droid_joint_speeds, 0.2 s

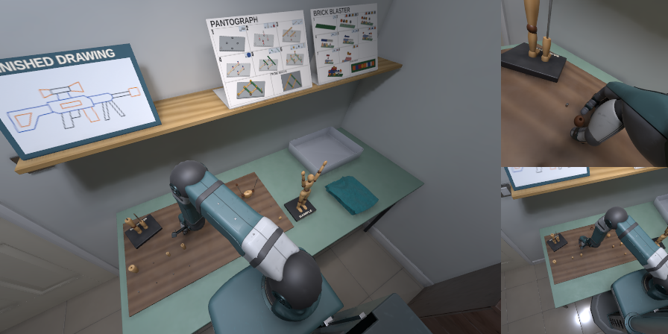R joints -23 69 103 -30 28, 550 245 24, -4 29 -96, 100 3 -3, 18, tips 15 24 124, 16 70 125, 6 43 74. Torso joints 755. Base. Head -28 47. Camera 11 136 947, 61 -32 -73, -46 -89 0

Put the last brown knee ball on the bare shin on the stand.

[0.00, 0.00, 0.00, 0.00, 0.00, 0.83, 0.000, 0.011, 0.000, 0.000, -0.007, 0.000, 0.000, 0.000, 0.000, 0.000, 0.000, 0.000, 0.00, 0.00, 0.00]
